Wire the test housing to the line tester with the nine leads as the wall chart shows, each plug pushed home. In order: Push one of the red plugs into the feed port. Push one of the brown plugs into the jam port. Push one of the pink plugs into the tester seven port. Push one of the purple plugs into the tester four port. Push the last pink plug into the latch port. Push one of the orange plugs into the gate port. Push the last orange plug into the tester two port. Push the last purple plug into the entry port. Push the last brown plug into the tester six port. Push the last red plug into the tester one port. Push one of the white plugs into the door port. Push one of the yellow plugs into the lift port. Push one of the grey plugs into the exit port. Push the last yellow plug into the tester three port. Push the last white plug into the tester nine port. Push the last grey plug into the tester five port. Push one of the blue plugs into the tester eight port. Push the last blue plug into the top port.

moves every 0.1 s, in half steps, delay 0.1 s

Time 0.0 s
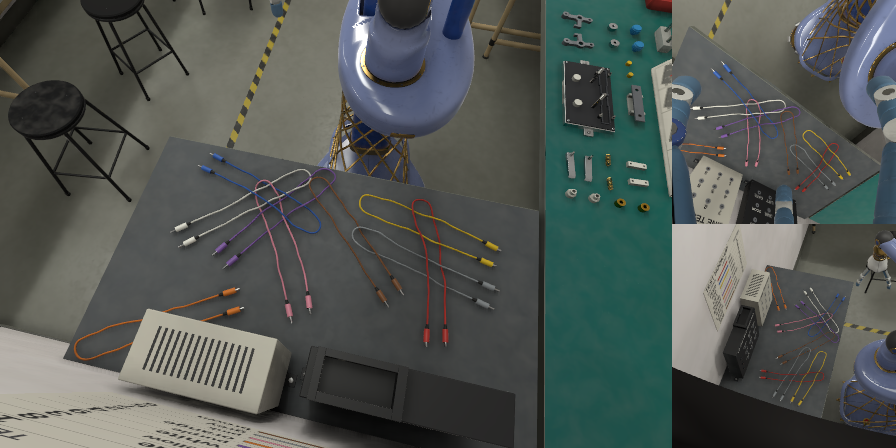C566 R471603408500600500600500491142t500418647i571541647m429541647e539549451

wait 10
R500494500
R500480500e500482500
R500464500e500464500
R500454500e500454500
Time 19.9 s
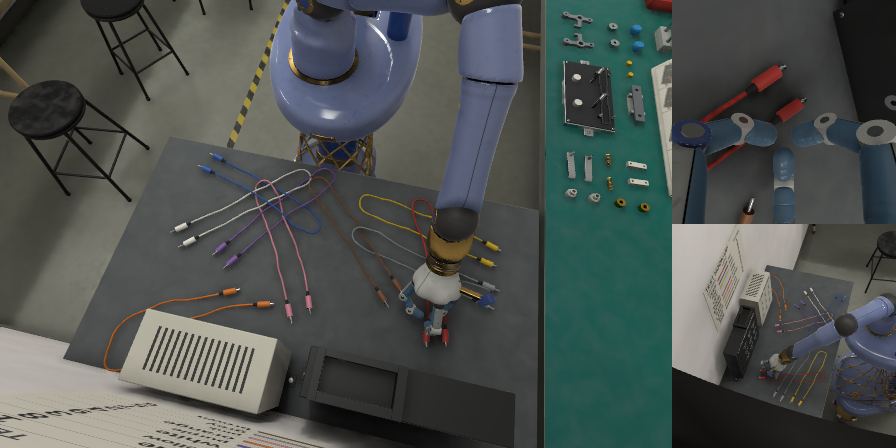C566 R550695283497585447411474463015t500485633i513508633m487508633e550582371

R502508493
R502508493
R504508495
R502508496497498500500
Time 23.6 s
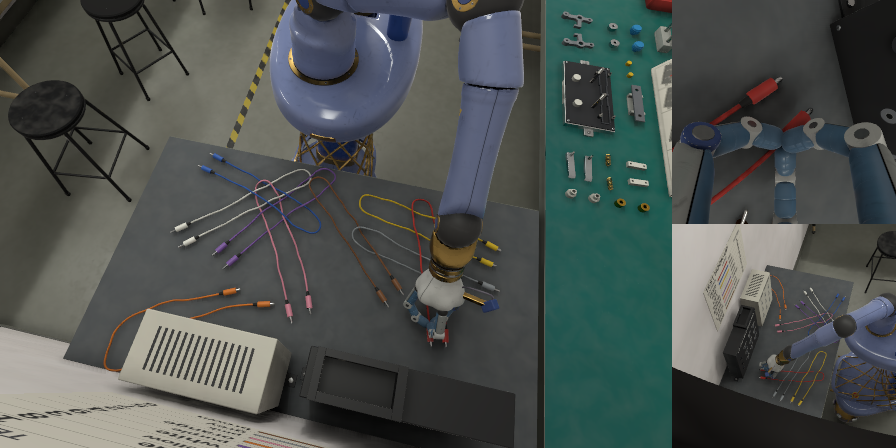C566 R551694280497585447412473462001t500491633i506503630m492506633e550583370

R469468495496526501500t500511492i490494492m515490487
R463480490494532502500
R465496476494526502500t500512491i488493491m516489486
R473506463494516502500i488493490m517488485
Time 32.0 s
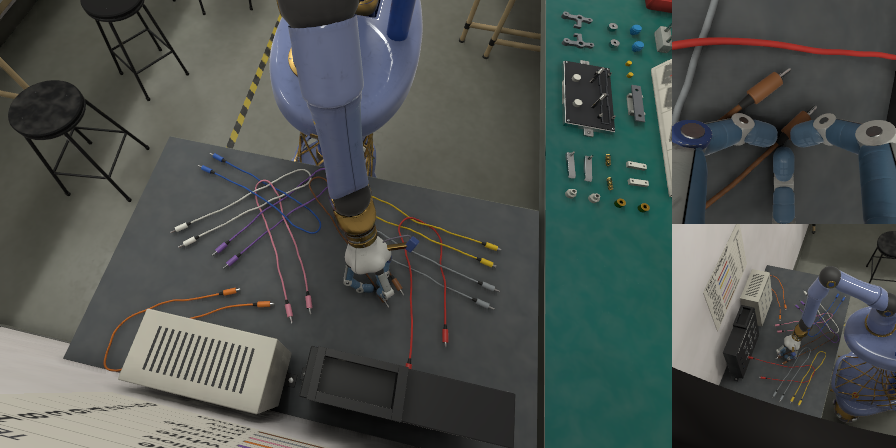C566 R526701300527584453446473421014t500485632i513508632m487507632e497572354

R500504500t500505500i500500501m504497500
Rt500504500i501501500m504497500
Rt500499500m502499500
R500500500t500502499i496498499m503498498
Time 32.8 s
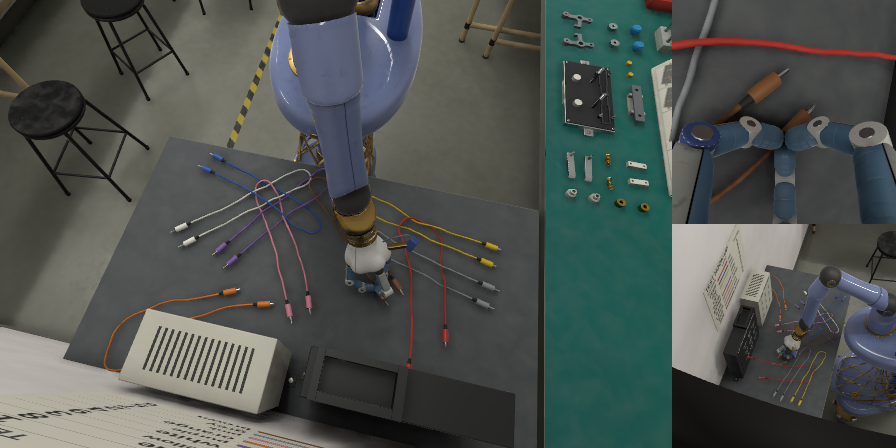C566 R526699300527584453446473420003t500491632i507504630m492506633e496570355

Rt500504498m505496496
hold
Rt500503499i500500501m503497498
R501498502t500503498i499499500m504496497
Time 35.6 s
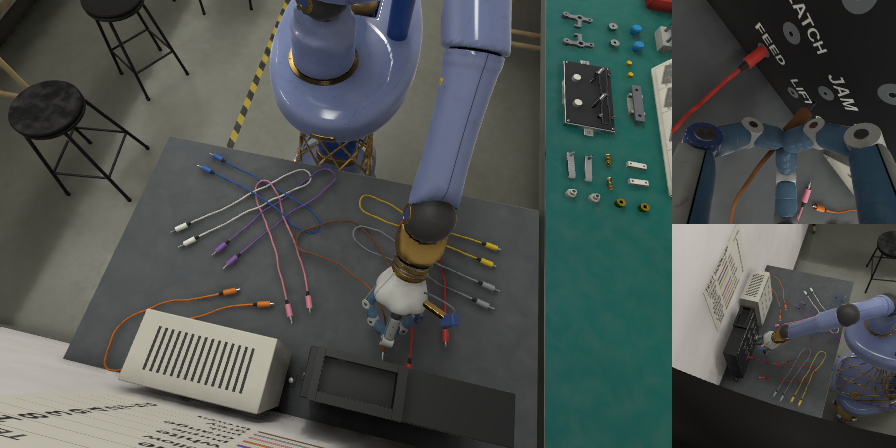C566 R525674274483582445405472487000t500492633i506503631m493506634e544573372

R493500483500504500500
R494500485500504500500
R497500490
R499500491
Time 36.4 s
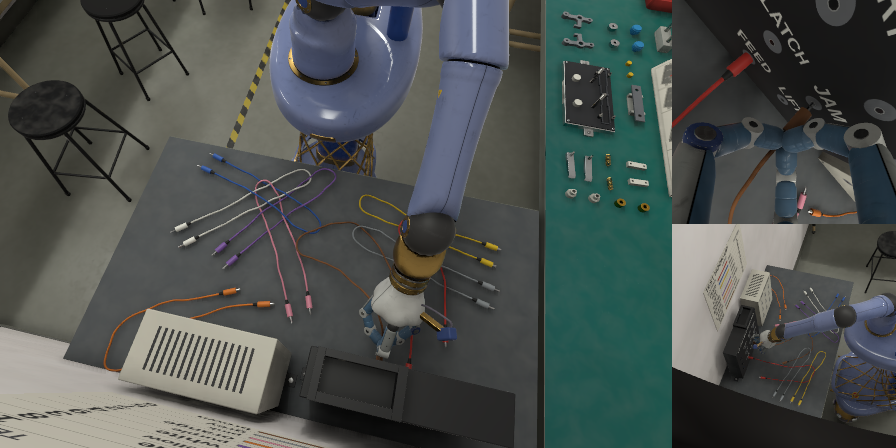C566 R524675270482582446405471489000t500492633i506503631m493506634e543576369

Rt500513490i487492489m516488484
R500500497t500515488i486492487m518487482
Ri485491486m519487481
hold
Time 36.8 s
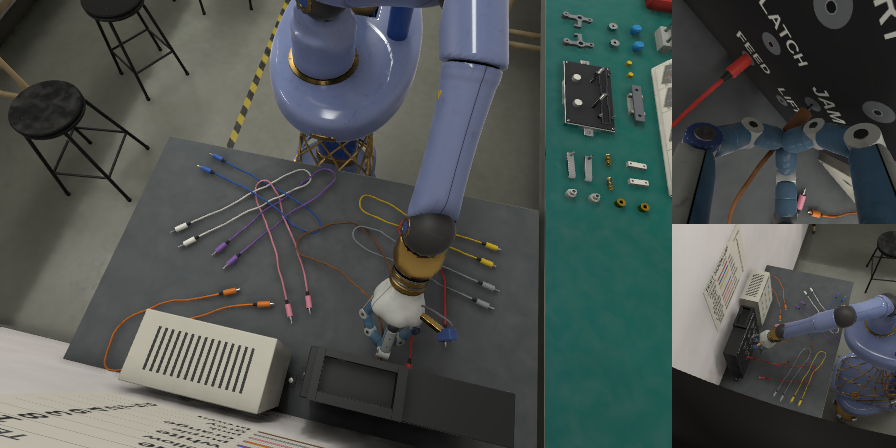C566 R524675269482582446405471489000t500492633i506503631m493506634e543576369

hold
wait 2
R499498498488498504500
R499498498476494508500
R499500498470492510500t500514490i487492489m517488484
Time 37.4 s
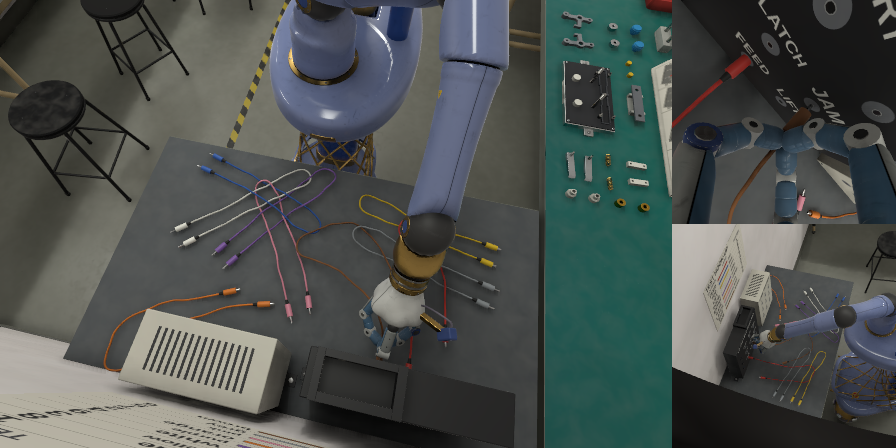C566 R524675269481580443405470490000t500492633i506503631m493506634e544576369

R499500496471492508500t500511492i490494492m514490488
R497500492482496506500
R498498487t500512491i489493490m515489486
R497498482t500513490i487492489m517488484
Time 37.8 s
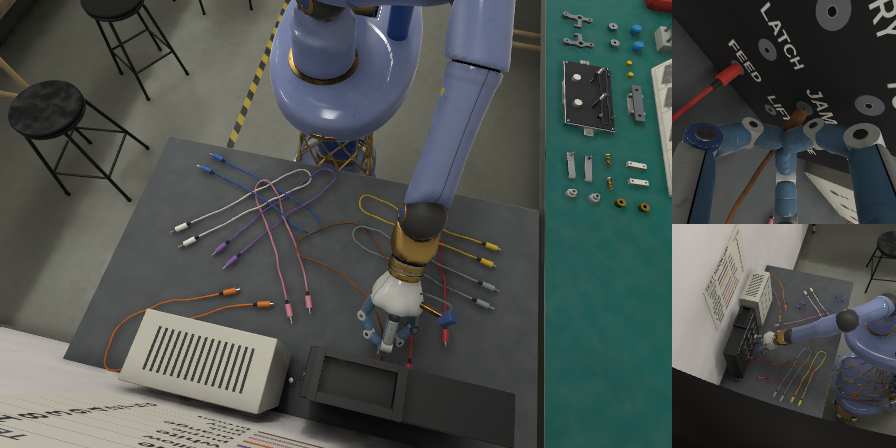C566 R524674268480567429408463491000t500492633i505503631m493506634e548578372

R495498479t500515489i486491487m518487482
Rt500515488i485491486m519487481
R496498488
hold
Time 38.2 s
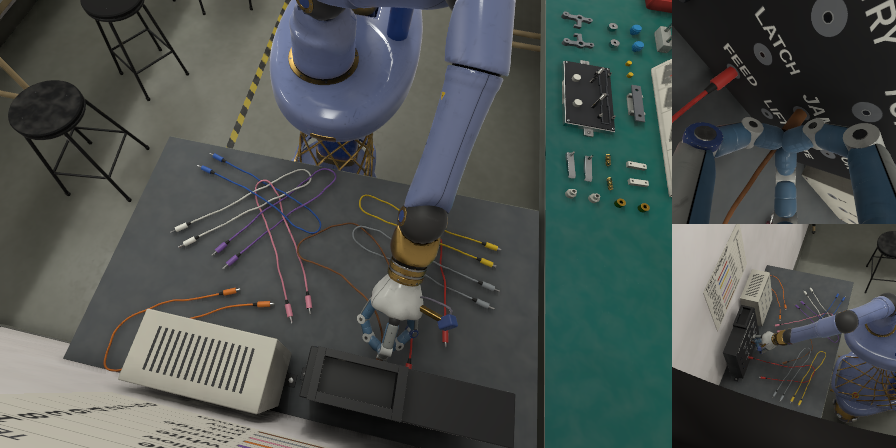C566 R523674267480567428408463491000t500492633i505503631m492506634e548579371

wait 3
R497498492t500513490i488493489m517489484
R498498494t500503495i498498495m506495491
R498498497t500490500i509505500m493502497
R500498500t500487500i514508502m489505499
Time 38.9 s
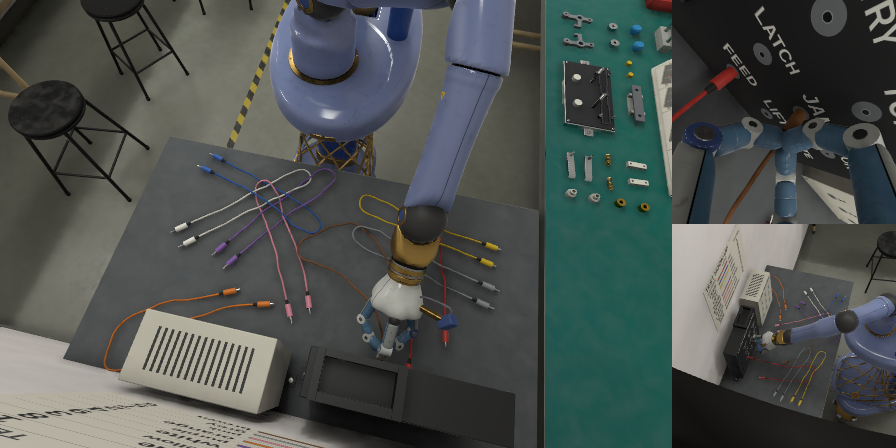C566 R523674267480567428408463491001t500491632i506503630m492506633e548578371

R501496504t500486502m487506501
R503494508t500493500m492504502
R503490510t500498500m497502501
R503484515
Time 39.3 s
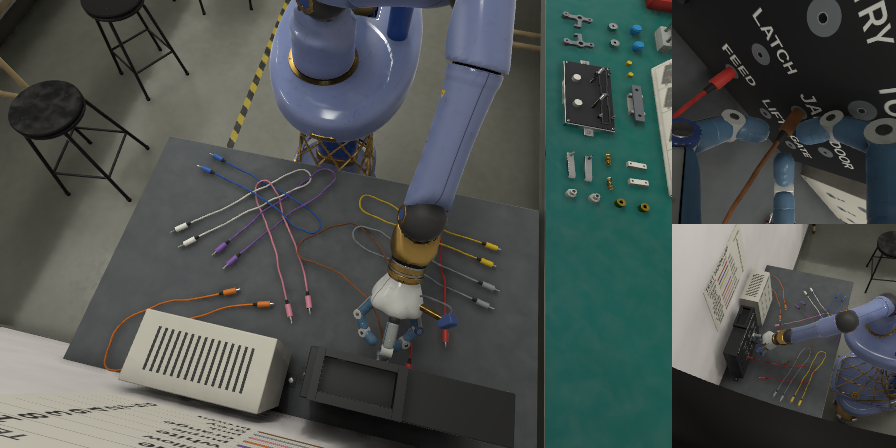C566 R524673267480566428408463491029t500477633i519510632m481511632e548577372

R504474526t500501500
R505466538502498499500t500505500i498499500m502499500
R487468544504494499500t500506500i496498500m504497500
R463476544507490500500i496498500m504497500
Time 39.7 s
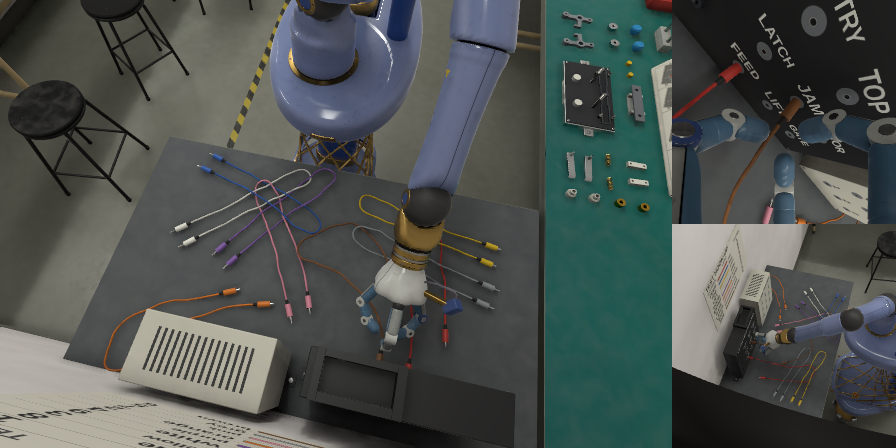C566 R525668274481567428408463490026t500480633i518510632m481511633e546569378

R439488542512484499500t500503500i496498500m504497500e399430490
R422496539515478497500t500502498i496498498m504498497e366432476
R407504536516474495500t500501500i498499500m502499500e338444472
R398510533518472497500t500503498i496497497m505498497
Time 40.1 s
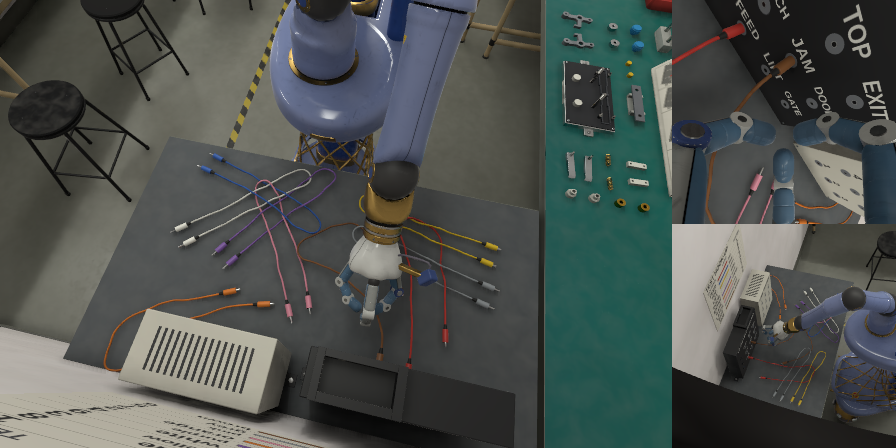C566 R513666282489572431409465478017t500484633i514508632m486508632e529558376

R397514528518472497500t500500501i500500501m500500501
R400514529518472497500
R406520527516474498500
R412528522514476499500
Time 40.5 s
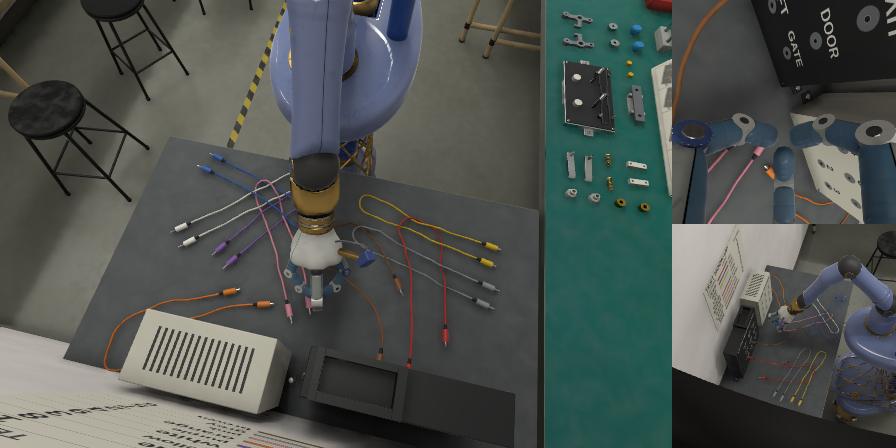C566 R492669290502580440415469456013t500485632i513507632m488507632e494552373

R433542517510482500500
R457556509506488498500
R481572504
R491578501
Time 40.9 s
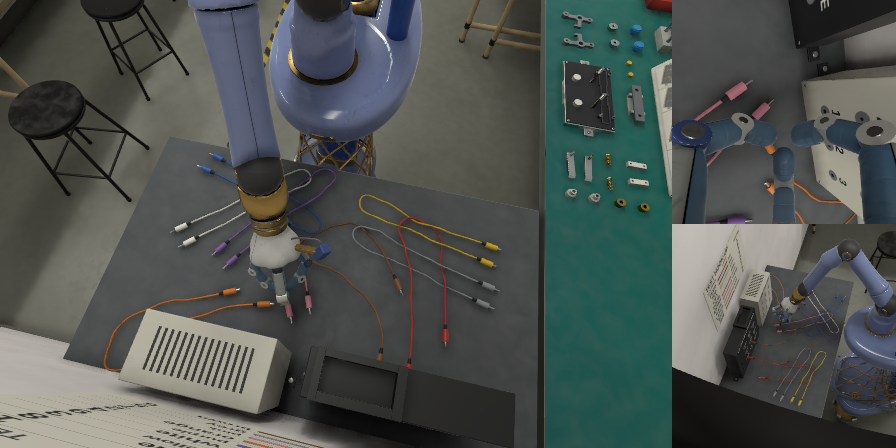C566 R478678294509584447422473443015t500485633i513508632m487508632e470558372

R498570501
R500556500
R498534501e520520473
Re518506487
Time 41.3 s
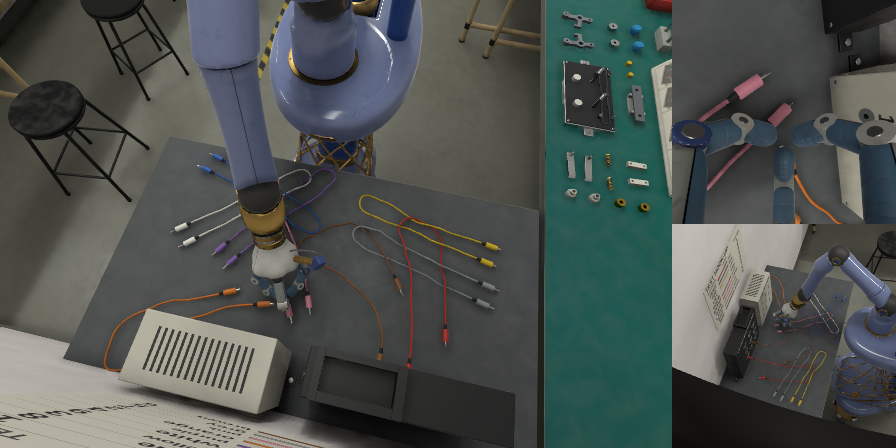C566 R477693294510585448422474443015t500485633i513508632m487508632e470567363

R501500502
R500500500501500502500
hold
hold
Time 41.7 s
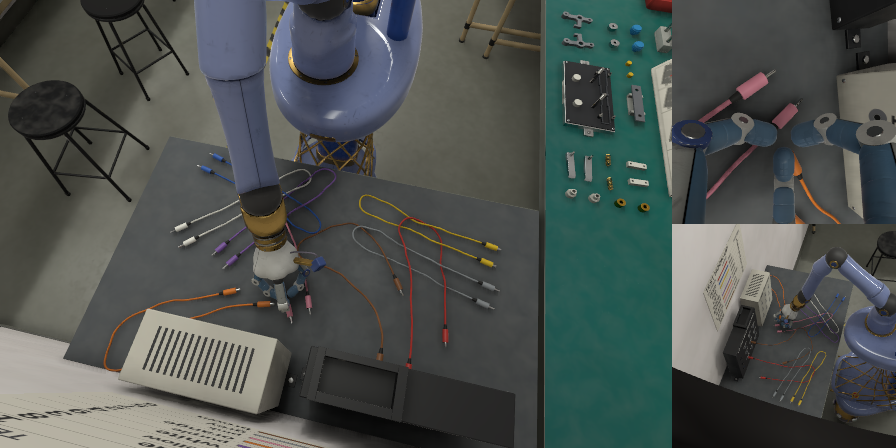C566 R477695294510585448422474443015t500485633i513508632m487508632e472568361

hold
R500502500
R502508499497502500500
R503510498
R503510500497502500500
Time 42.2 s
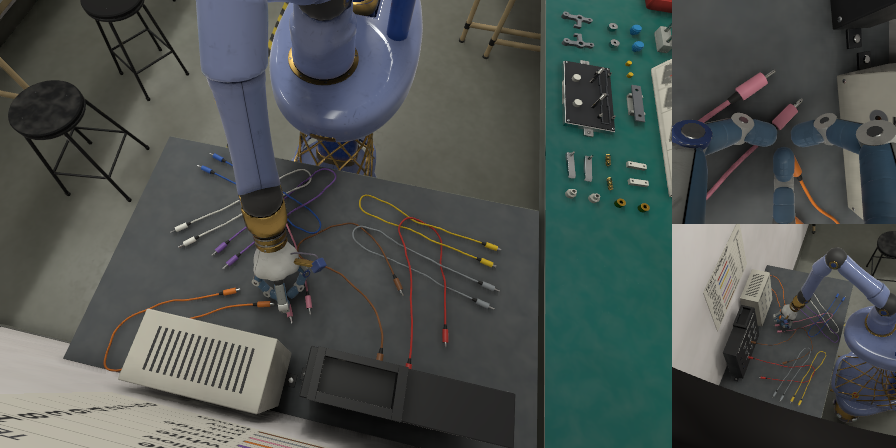C566 R477695294510584447422473443015t500485633i513508632m487508632e473569360

R502510499
R502512499497502500500
R502510499
R500510500
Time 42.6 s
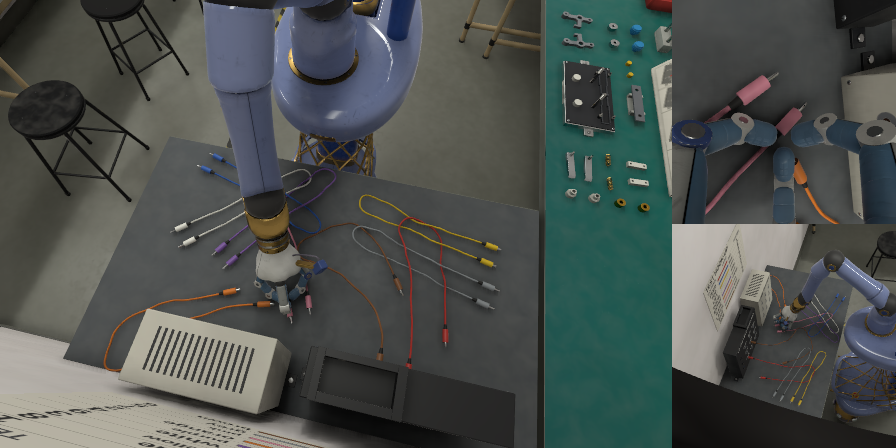C566 R478698293509583446421473445015t500485633i513508632m487508632e475571358

R500510500
R500510500
R500510500
R500510500
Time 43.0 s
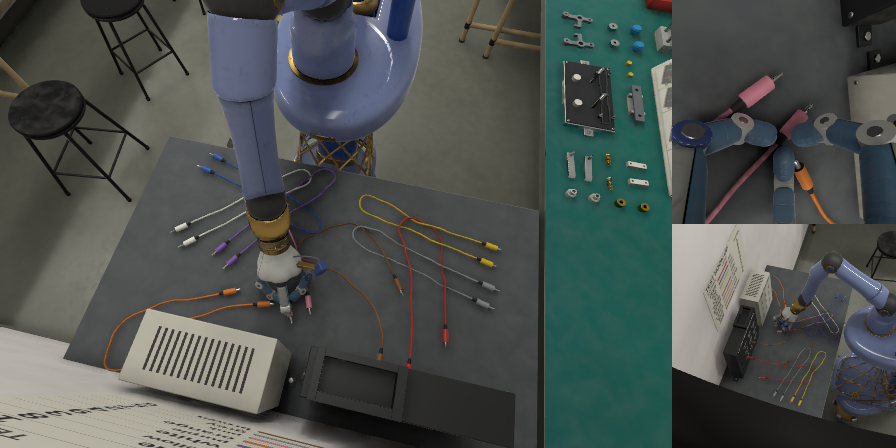C566 R478700293509583445421472445015t500485633i513508632m487508632e475572357

R500500500
Rm499500501
hold
hold
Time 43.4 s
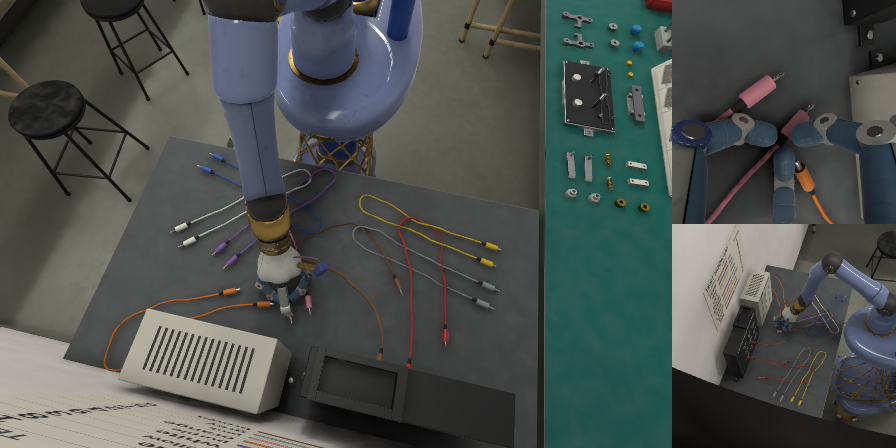C566 R478700293509583445421472445014t500485633i513508632m487508632e475573357

R500500500m499500501
hold
Rt500502500i498499500m501499501
R500502500t500505500i496497500m504497500
R500504500t500505500
R500504500t500505500i496497500m504497500
Rt500505500i501500500
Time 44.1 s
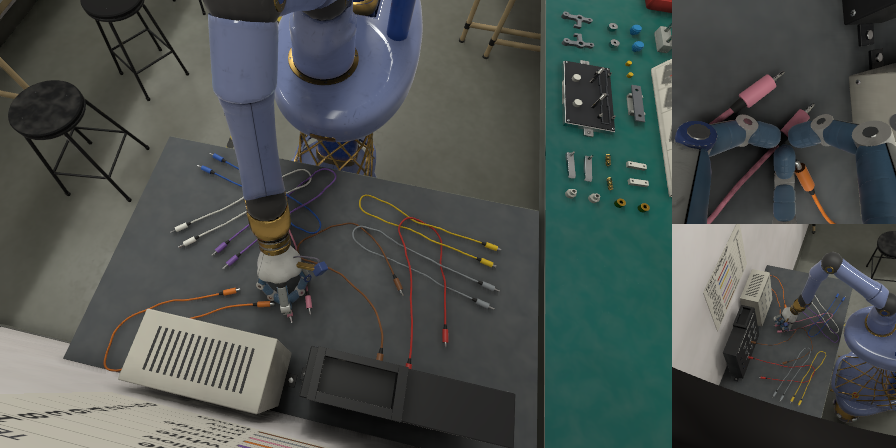C566 R478700293509583445421472445008t500489633i511506632m490506633e476573357

R501506502t500502500m500500499
Rt500502498i496498498m504498497
R500500500t500504497i493496497m506496496
R500492500503500500500
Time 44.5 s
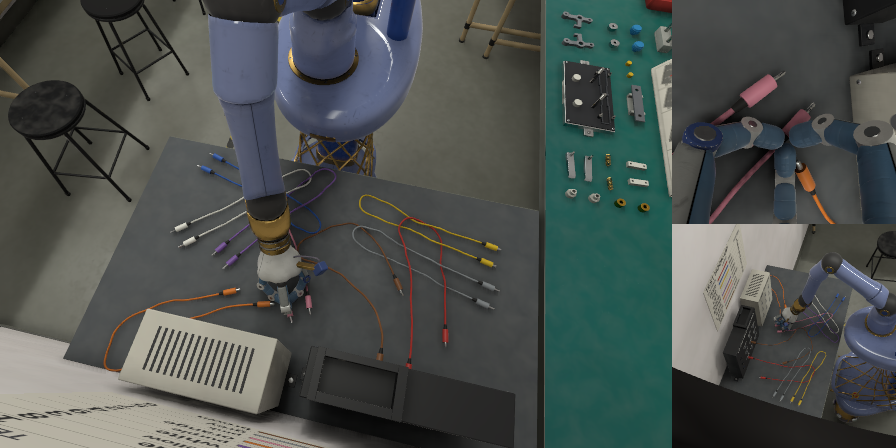C566 R478701293509583445421472445006t500491633i512507632m491506633e476573357

R500484500t500504497
R500480500504500502500i496498498m506495496
R500486500t500504497
hold
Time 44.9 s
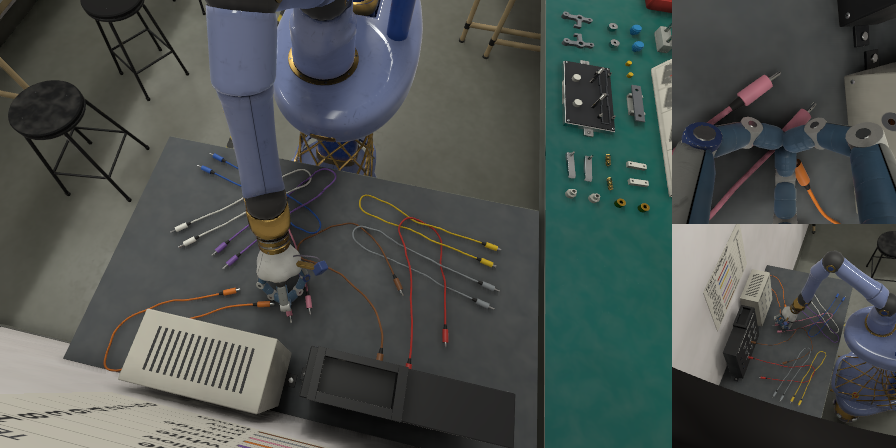C566 R478698293508584447422473444002t500491633i506504630m492506633e475571358

hold
hold
R500484500500500497500t500506496i496498498m507494494
R500468500t500508494i493496495m510493491
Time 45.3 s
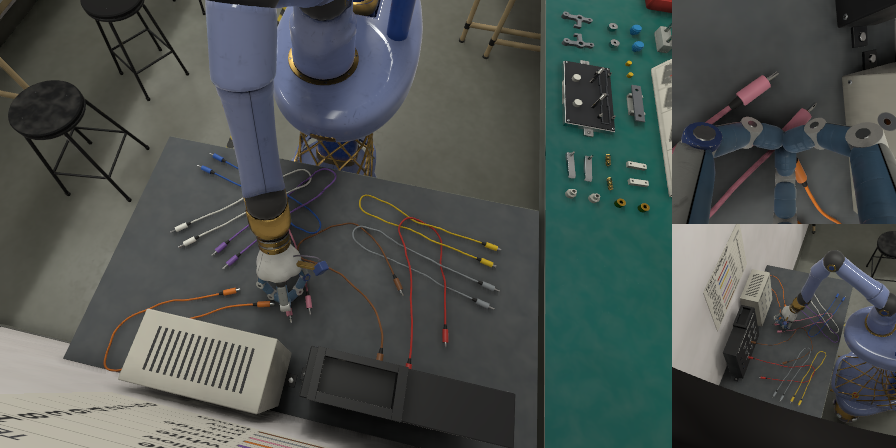C566 R478697293508585447422473444001t500491633i506504630m492506633e475570359

R500454500t500509493i492495494m511492490
R502444499i492495494m512491490
R499438498t500510493i491495493m513491489
R497438500
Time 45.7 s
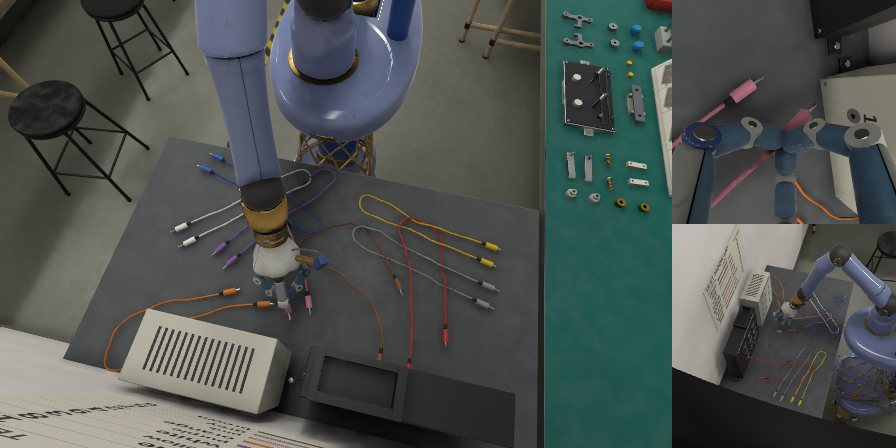C566 R478687293509585447421474444001t500491633i506503630m492506633e473564365

R500438500502504499500t500511492i490494492m514490488
R500440500500508500500t500512491i489494491m515490487
R500442500499516498500i489493491m515489486
R500444500499524498500t500511492i490494492m514490488
